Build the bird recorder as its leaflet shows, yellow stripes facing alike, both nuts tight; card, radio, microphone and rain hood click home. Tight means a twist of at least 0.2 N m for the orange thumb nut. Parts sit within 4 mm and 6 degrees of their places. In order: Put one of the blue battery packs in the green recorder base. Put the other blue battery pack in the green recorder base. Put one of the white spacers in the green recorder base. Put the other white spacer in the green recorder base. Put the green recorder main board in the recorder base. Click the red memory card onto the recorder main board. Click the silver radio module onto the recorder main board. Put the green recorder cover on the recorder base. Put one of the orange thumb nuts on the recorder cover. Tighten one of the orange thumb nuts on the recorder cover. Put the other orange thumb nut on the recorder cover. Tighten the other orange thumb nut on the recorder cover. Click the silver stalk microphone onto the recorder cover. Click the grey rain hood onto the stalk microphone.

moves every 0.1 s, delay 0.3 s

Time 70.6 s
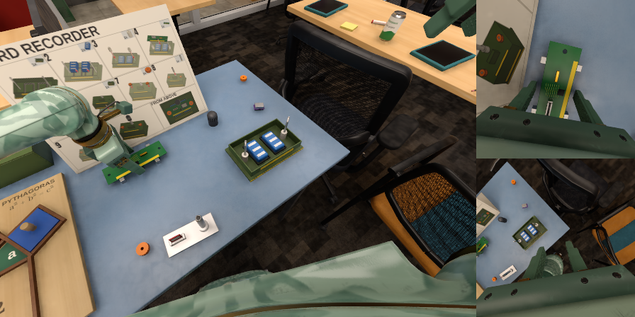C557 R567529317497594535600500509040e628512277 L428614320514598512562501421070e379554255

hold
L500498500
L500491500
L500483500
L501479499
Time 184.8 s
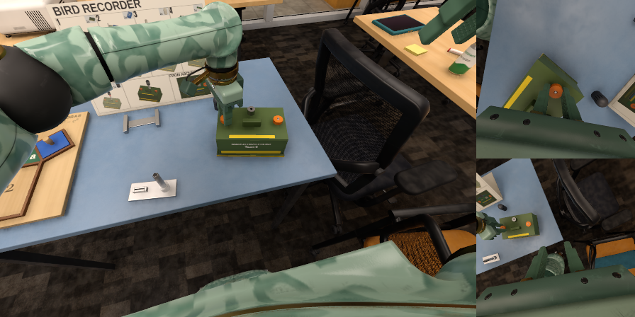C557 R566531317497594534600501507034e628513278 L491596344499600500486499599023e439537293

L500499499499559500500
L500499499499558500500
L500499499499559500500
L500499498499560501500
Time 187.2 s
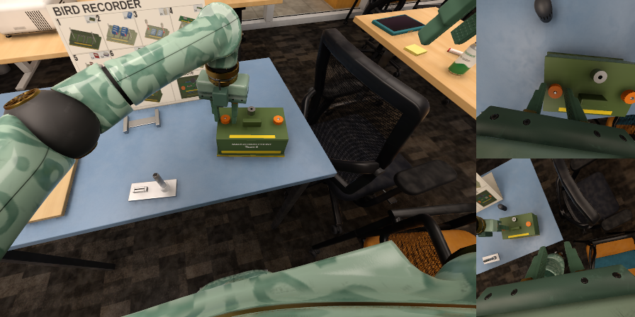C557 R566531317497594534600501507034e628513278 L491596344499600501598501519036e440546293

L500499499500442499500
L499499500501442500500
L499500499501442500500
L500499499501441500500
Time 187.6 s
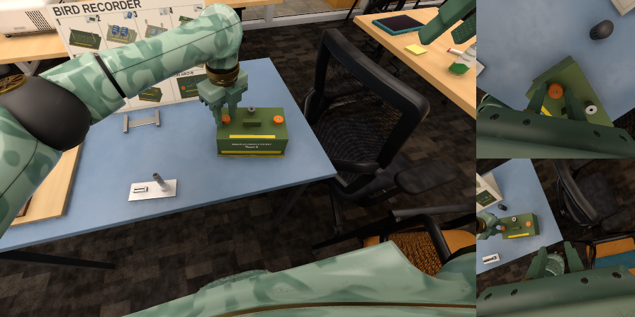C557 R566531316497594534600501507034e628513278 L491596344499600501557500582036e439541293

L500499500500442500500
L500499500500443499500e503485500
L500499499501442499500
L499499499501441500500
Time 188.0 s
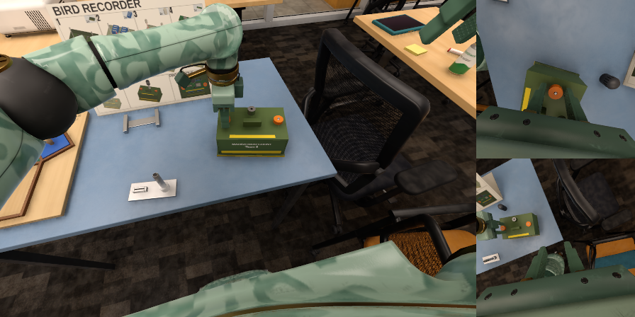C557 R566531316497594534600501507034e628513278 L491596344498600501472498596036e440536294

L500500499500441500500
L500499500501442500500
L500499500501443500500
L500499499501446500500e505486498
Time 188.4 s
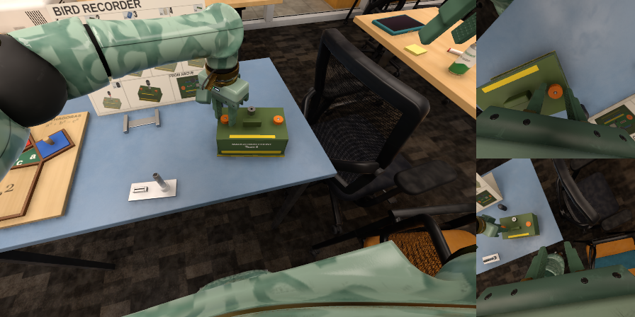C557 R566531317497594534600501507034e628513278 L491596344498600500404498528036e441530293

L500499499500466500500
hold
L500500500500499499500
hold
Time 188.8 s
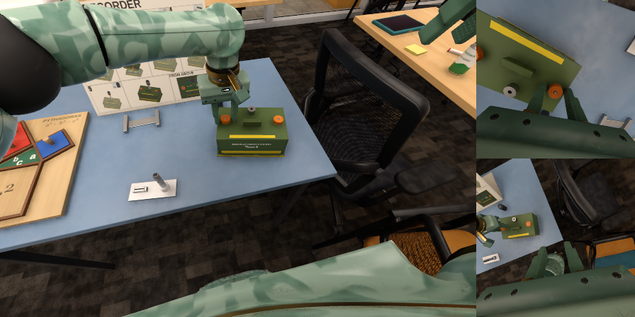C557 R566531317497594534600501507034e628513278 L491596344498600500408498460036e443525293

hold
L500499499500525500477
L500499499499550500500
L499500499499558500500
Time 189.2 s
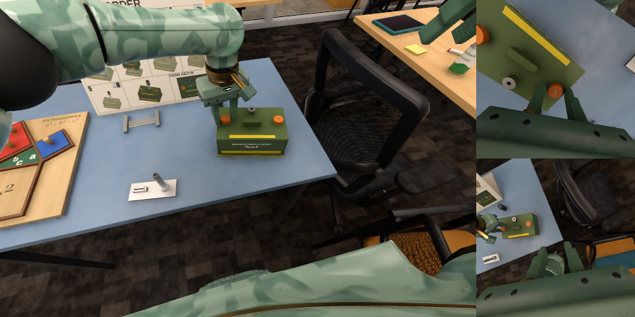C557 R566531317497594534600501507034e628513278 L491596344499600500410499456036e443525293

L500500500499558500500e497511500
L500500500499559500500
L500500499499559500500
L500500499499559499500
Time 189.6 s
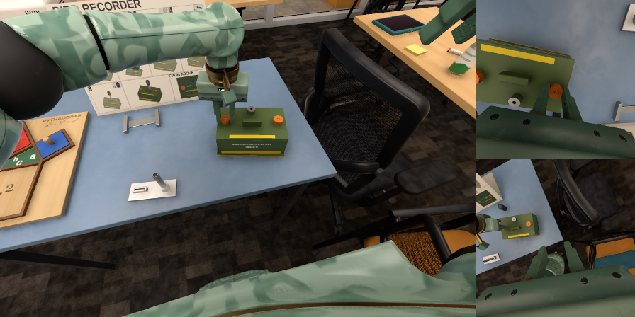C557 R566531316497594534600501507034e628513278 L491596344499600500403499525024e441530293

L500500499499558499500
L500500499499559500500
L500500499499560500500
L500500499498559500500e502509500
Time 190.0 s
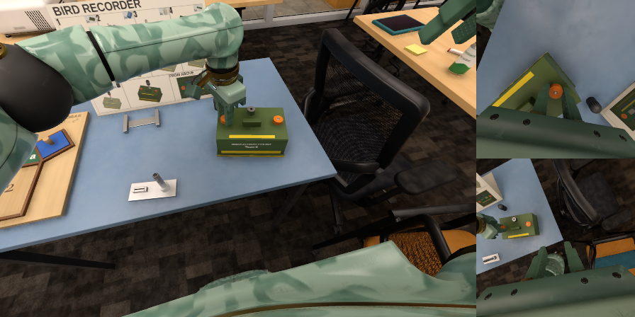C557 R566531317497594534600501507034e628513278 L491596344499600500458499591024e440537293

L500500499498558500500
L501500499499559500500
L500500499499558500500
L500500499499558500500
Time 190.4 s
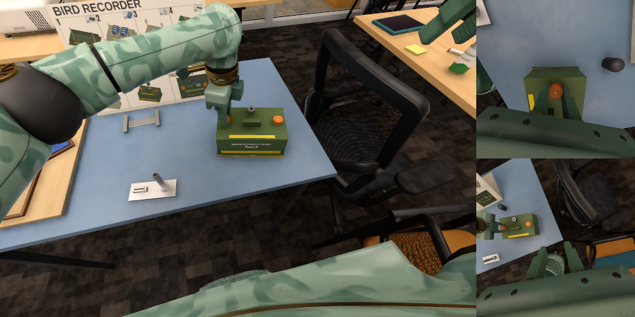C557 R566531316497594534600501507034e628513278 L491596344499600500546500589024e440541293

L500500499499560500500
L501500499499559500500
L501500499499558500500
L501500499500558500500
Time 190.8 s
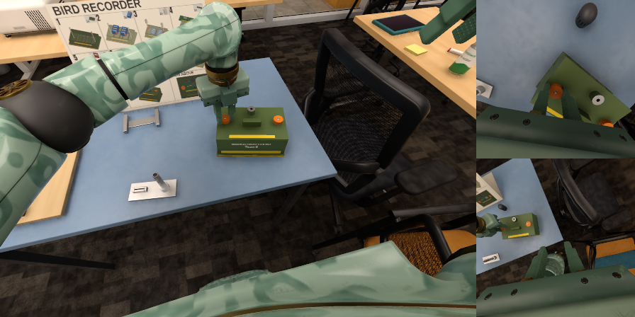C557 R566531316497594534600501507034e628513278 L491596344499600500598501520024e441547293

L501500499499559499500
L501499499499559499500
L501500499499554499500
L500500499499534500500e501501499
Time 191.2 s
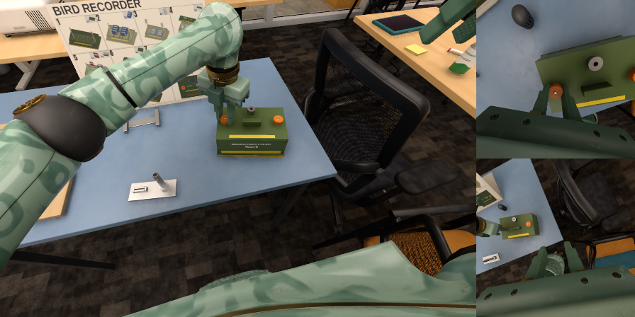C557 R566531316497594534600501507034e628513278 L491596344498600500577502436024e443551292

L500500499499512500500
hold
hold
L500499499500476500513
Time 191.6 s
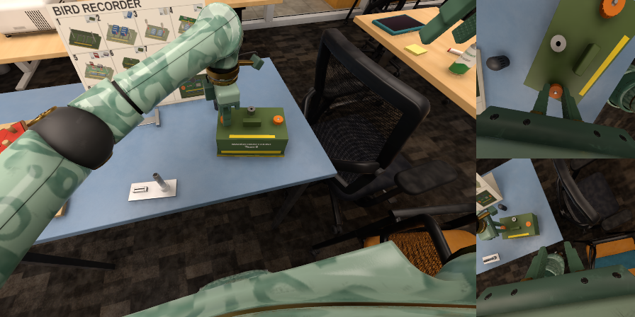C557 R566531317497594534600501507034e628513278 L491596344498600501524501403024e443553292

L500499499500451500500
L500499500501442500500
L500499500501442500500
L500499499501442500500
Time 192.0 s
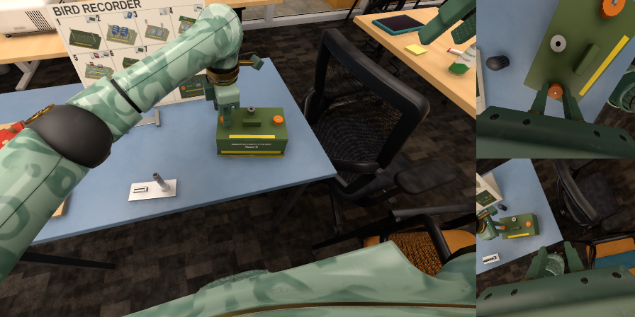C557 R566531317497594534600501507034e628513278 L491596344498600500547501412037e442551292

L500499499501442499500
L500500500501443500500
L499499500501443500500
L500499499501442500500
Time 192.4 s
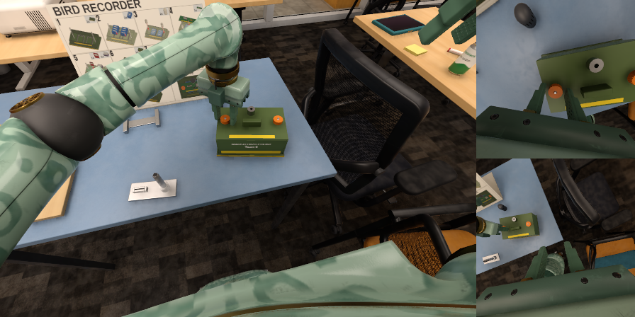C557 R566531317497594534600501507034e628513278 L491596344498600500598502480037e441547293

L500499500501442500500
L500500500501442500500
L500499500501442500500
L499499499501443500500e499485501
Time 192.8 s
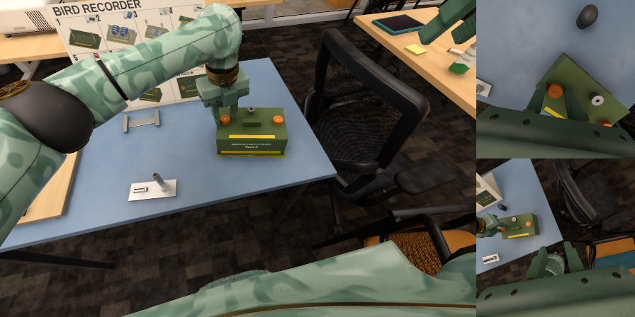C557 R566531317497594534600501507034e628513278 L491596344498600501571501571037e440543293

L499499499501443500500
L500499499501442500500
L500499500501443500500
L500500500501442500500
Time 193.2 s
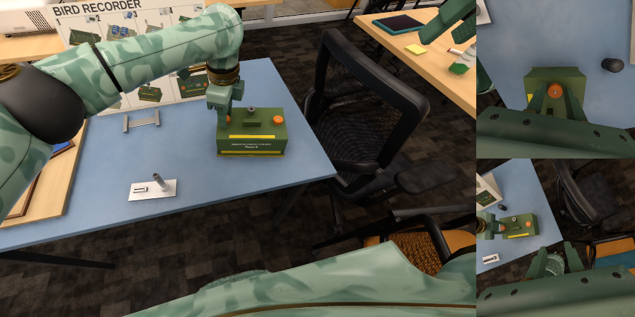C557 R566531317497594534600501507034e628513278 L491596344498600501490499600037e440537293

L500499499501443500500
L500499499501442500500
L500499499502443500500e503485499
L500499499502442500500
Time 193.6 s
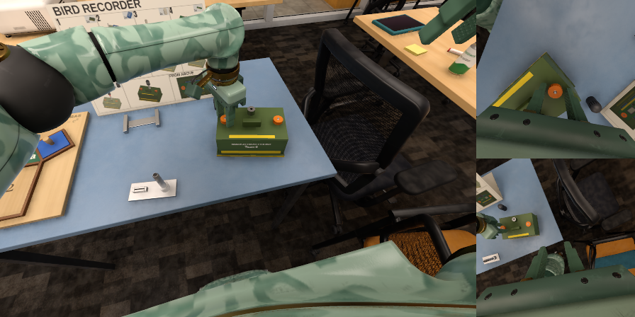C557 R566531317497594534600501507034e628513278 L491596344497600501424498565037e441533293

L500499499501447499500
L499500500501467499500
L499500500500488500500
hold
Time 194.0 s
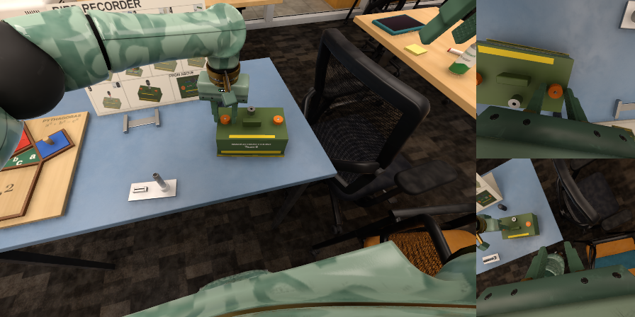C557 R566531316497594534600501507034e628513278 L491596343497600500403497475037e443527293

hold
L501499499500525500477
L501499499499550500500e497509501
L500500500498558500500
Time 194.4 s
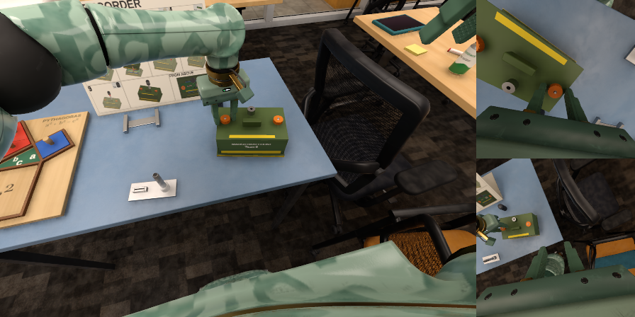C557 R566531316497594534600501507034e628513278 L491596344497600500406497465037e443527293

L500500500498559500500
L500500499498558499500
L500500499498559499500
L500500499498558500500e500510500
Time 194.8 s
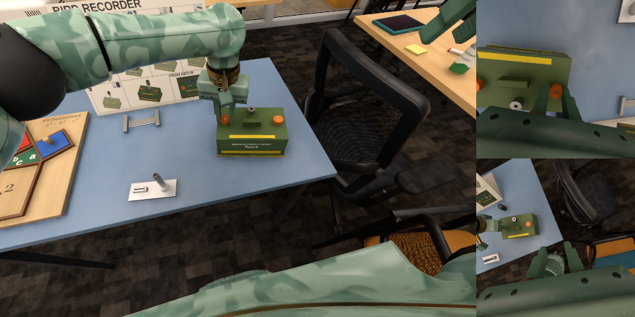C557 R566531316497594534600501507034e628513278 L491596344497600500406497533024e442532293

L500500499498558500500
L500500499498559500500
L500500499497559500500
L500500499497558500500
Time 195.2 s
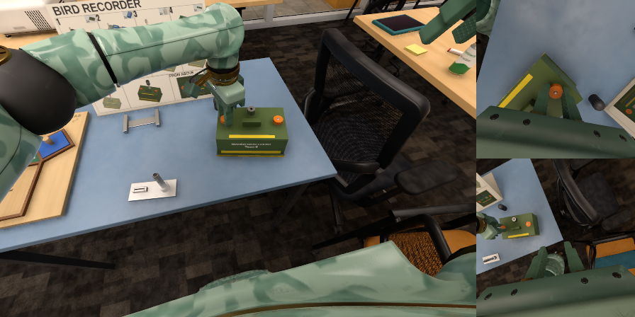C557 R566531317497594534600501507034e628513278 L491596344497600501466498594024e440537293

L500500499498559500500
L500500499498559500500
L500500499498558500500
L500500499498558501500
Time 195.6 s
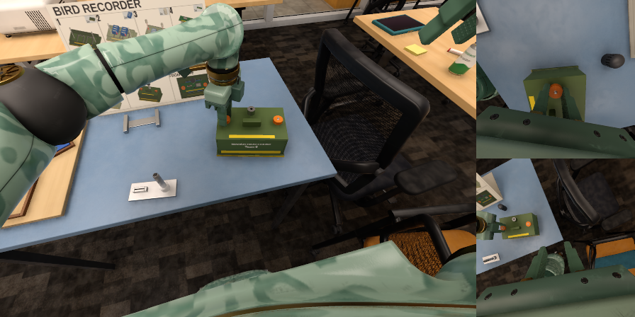C557 R566531317497594534600501507034e628513278 L491596344498600501553501585023e440543293

L501500499498559501500
L501500499498559501500e504506498
L501499499498558501500
L500499499498559500500
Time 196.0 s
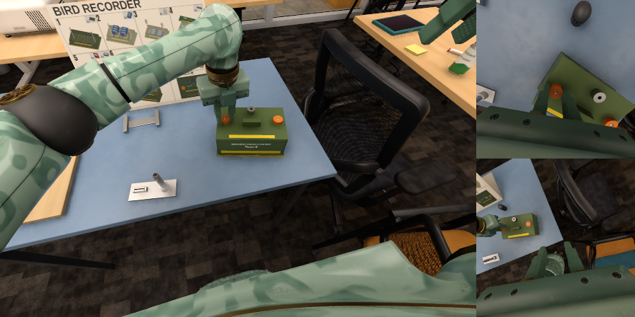C557 R566531317497594534600501507034e628513278 L491596344498600500599502513023e441548293

L500499499498559500500
L500499499498558500500
L501499499498554500500
L501499499499534499500
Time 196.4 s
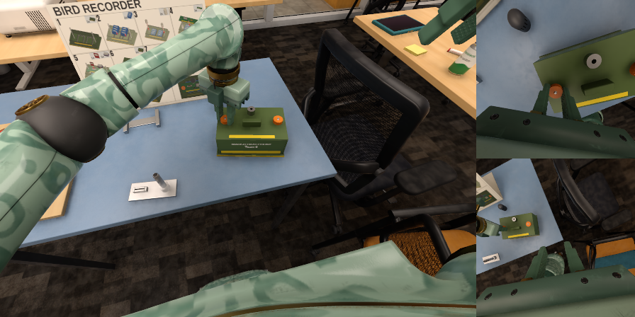C557 R566531317497594534600501507034e628513278 L491596344497600500572502431023e443551292

L501499499499512499500
hold
hold
L500499499500477500513
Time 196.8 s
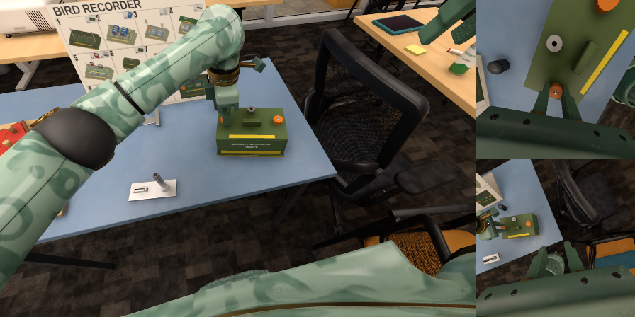C557 R566531317497594534600501507034e628513278 L491596344497600501517501401023e444554291

L500500499501454499500
L500500499501446499500
L500500499501444499500
L499499500501445500500
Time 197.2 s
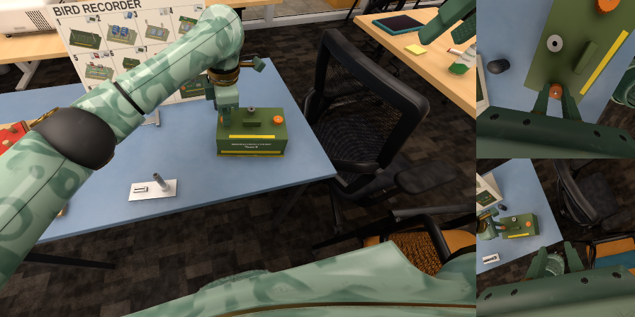C557 R566531317497594534600501507034e628513278 L491596344497600501540502408037e443553292

L500499500501445500500
L500499500502444500500
L500499499502445500500
L500499499502446499500e495488502
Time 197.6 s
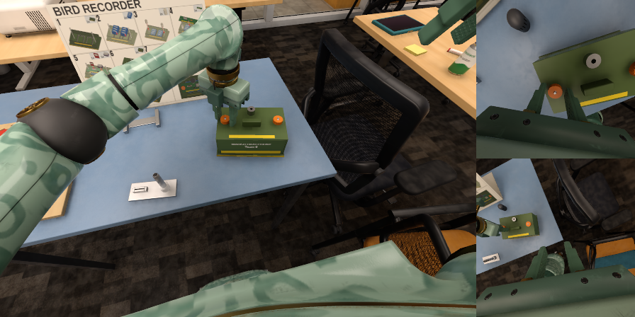C557 R566531317497594534600501507034e628513278 L491596344498600500598502479036e442549292

L499499500502446499500
L499500500501445499500
L500500499501444500500
L500499499501444500500
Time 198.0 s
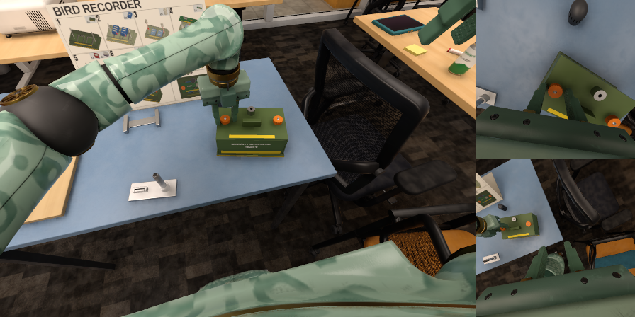C557 R566531317497594534600501507034e628513278 L491596344498600502587501549036e440544293

L500499499502444500500
L499499500502445500500
L499499500501446499500
L500499499501445499500e502486500
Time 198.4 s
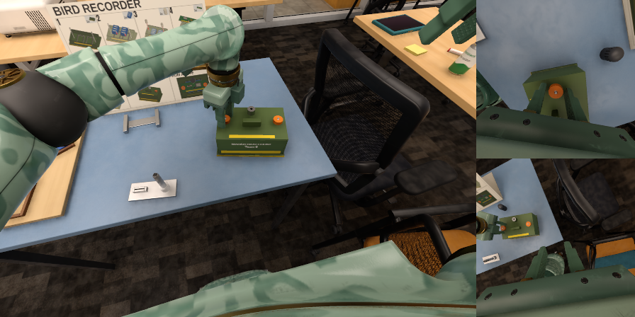C557 R566531317497594534600501507034e628513278 L491596344497600502521499598036e440540293

L500499499502445500500
L500499499502445500500
L500500500501446499500
L500500500502445499500
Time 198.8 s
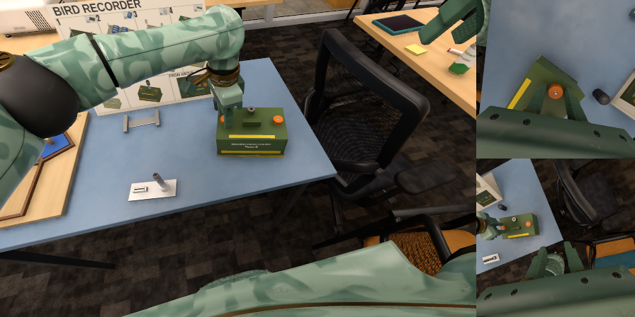C557 R566531317497594534600501507034e628513278 L491596344496600502441497581036e441534293

L500500499502449500500
L500499499501468500500
L500499499500489499500
hold
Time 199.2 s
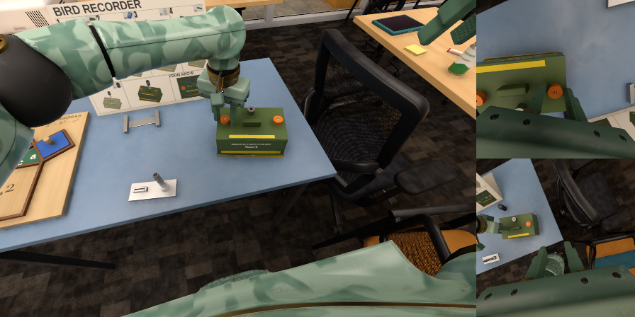C557 R566531317497594534600501507034e628513278 L491597344496600501400496503036e442530293

L499499500500500500500
hold
L500499499500504500477
L500500499499524500500e499502500
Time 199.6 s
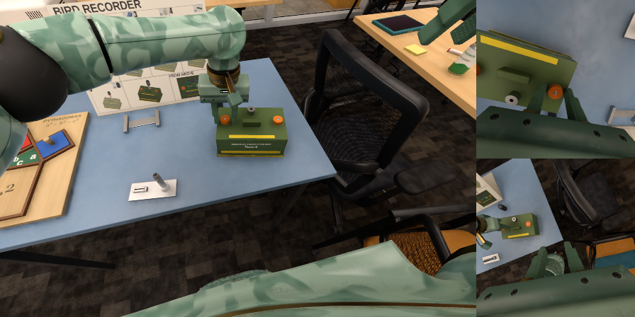C557 R566531317497594534600501507034e628513278 L491597344497600501400497493036e442530293

L500500500498544500500
L500500500498554501500
L500500500498554501500
L500501499498554500500
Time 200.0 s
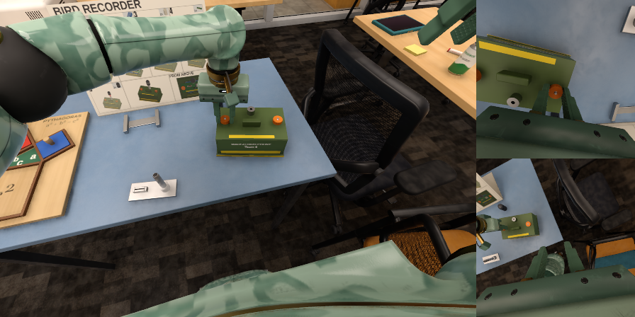C557 R566531317497594534600501507034e628513278 L491596344497600501402496518025e442531294

L500502499498555500500
L501503499498556500500
L501503499498556500500
L501503499497555500500e500510499
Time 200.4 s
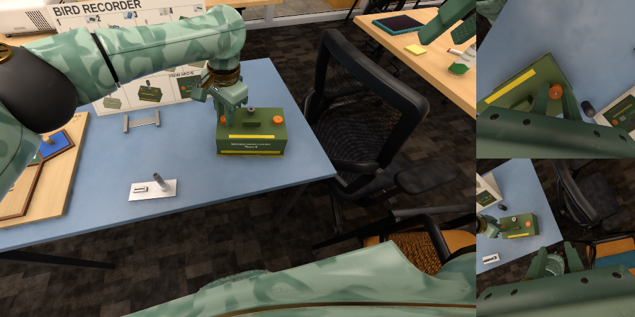C557 R566531317497594534600501507034e628513278 L491596344496600501455497589025e441537294

L501503499497555501500
L501502498498555501500
L501502498498555500500
L501502499497555501500
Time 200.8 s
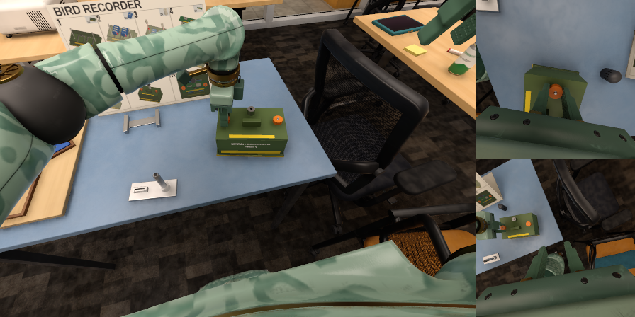C557 R566531317497594534600501507034e628513278 L491597344496600501527500596025e441541293

L501502498497553501500
L500499499501478499500
hold
L499499500
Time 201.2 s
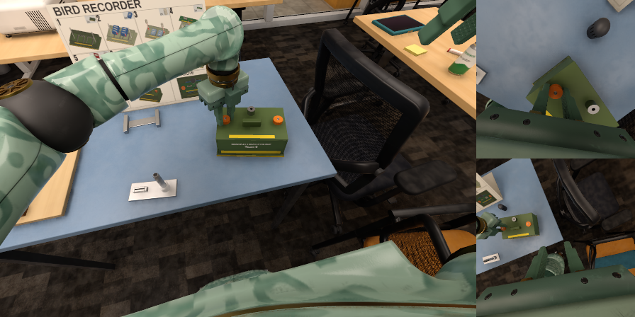C557 R566531317497594534600501507034e628513278 L491597344497600502592503538025e441546293

hold
hold
L500500500500503501500
L500502500500509501500
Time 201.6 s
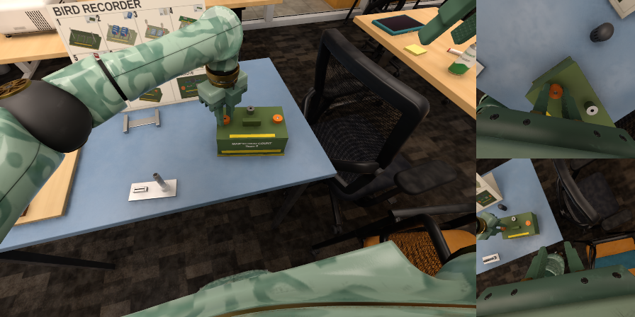C557 R566531317497594534600501507034e628513278 L491597344497600502572500569023e440545293

L500504499500515501500
L500505499499516501500
L499505499499516501500
L500505499499516500500
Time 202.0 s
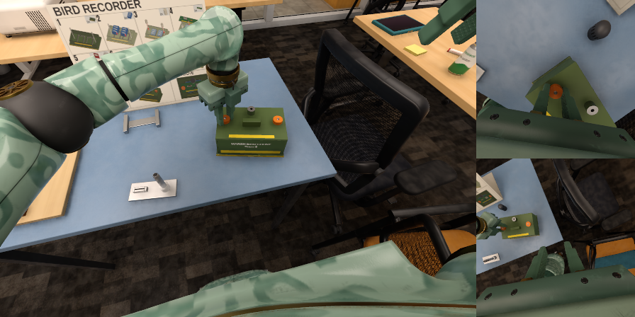C557 R566531317497594534600501507034e628513278 L491597344497600503579501561023e440545293

L499505499499513500500
hold
hold
L499505499499503501500
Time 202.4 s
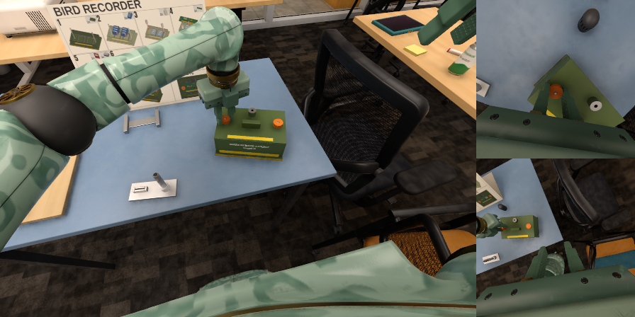C557 R566531317497594534600501507034e628513278 L491597344497600503590501544023e440546293

L499505499500503501511
hold
hold
hold
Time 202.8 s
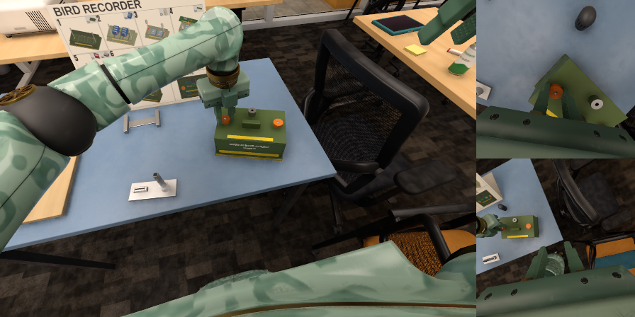C557 R566531317497594534600501507034e628513278 L491597344497600503591501542034e440547293

L500501499
L500494499
R498501499 L499485499
R486507497 L495479496
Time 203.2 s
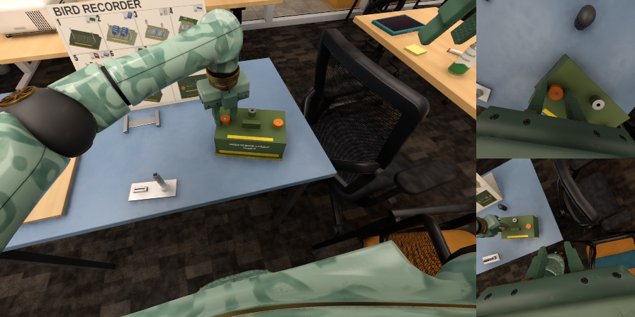C557 R566531317497594534600501507034e628513278 L491597344497600503591501541034e440547293

R473514495 L489478491
R461519494500499500500 L478477484502500501500
R455523493500496500500 L469476478503500501500
R451524493500489500500 L464475473503501501500
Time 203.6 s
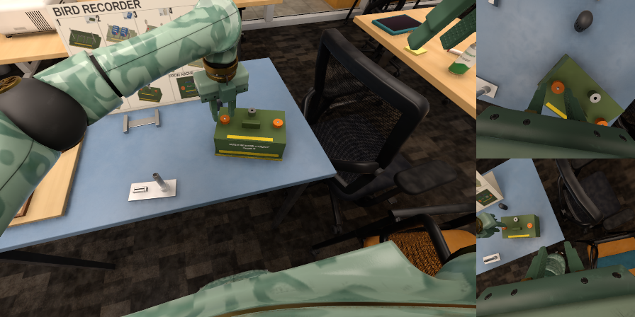C557 R560535316497594534600501507034e626511281 L488590342497600504591502541034e436542293

R451524492500482501497 L463476472502501502500
R451524492501478501500 L463475472502500502500
R451525492501478501500e468499530 L463474472502500502500
R450525492500478501500 L463474471502501502500
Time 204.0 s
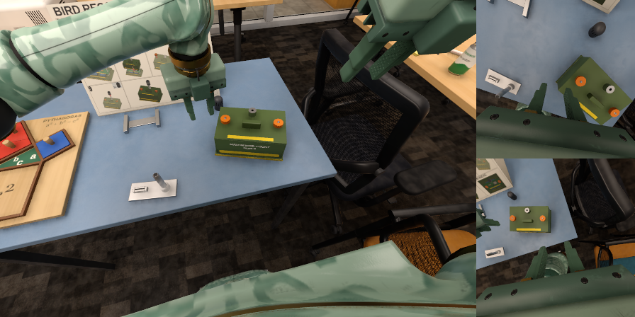C557 R540545313493594533598500522031e615506293 L474579331495599509592501540034e417535289

R450524492500478501500 L463475471503501502500
R451524492501478501500 L463475472503500502500
R451525491501478501500 L463474472502500502500
R451524491500478501500 L463474472502501502500
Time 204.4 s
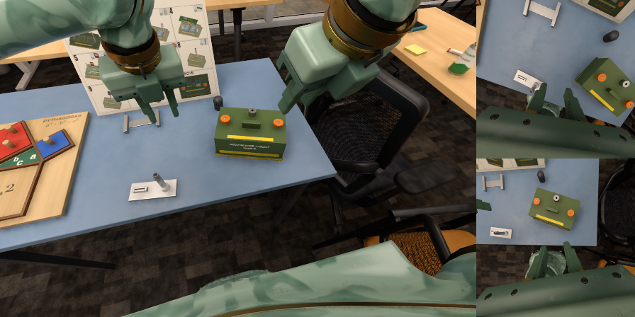C557 R518556309483594529585500552031e599507307 L458568319493599515592501539034e399526279

R450525491500477501500 L462474471503501502500
R451524491501478501500 L463474471503500501500
R451525491501479502500 L463474471502500501500
R451525491501482502500 L463474472502501502500
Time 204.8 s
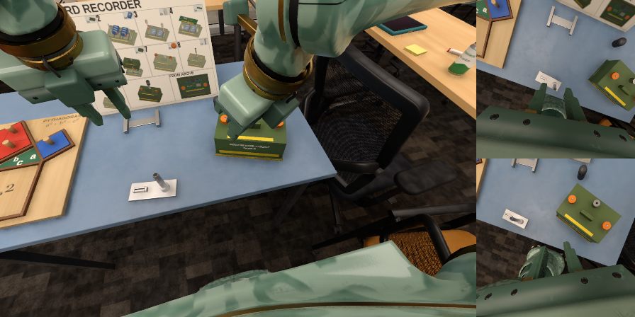C557 R497567306474594522564499577031e579515318 L442557307490597520592501538034e385519264

R452524492501486501500 L463474472503501502500
R452524493 L462474471503500502500
R453524493500498501500 L462474471503500502500
R460521494 L463474472503501502500e488499452
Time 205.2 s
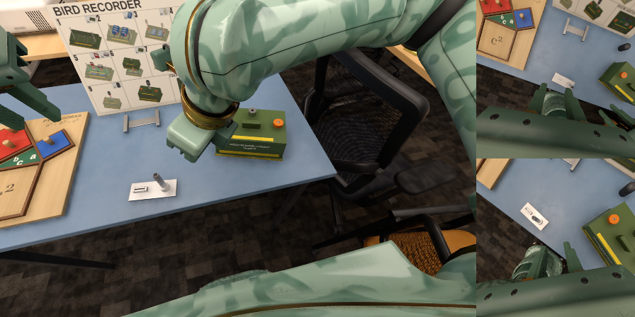C557 R476578302469594515541499591031e559527322 L426546294489596525593501537034e374515244

R470515496 L464475473503501502500e492499452
R484508498 L470478476e496497458
L478483482501500501500e499495465
L488490490501500501500e501495478
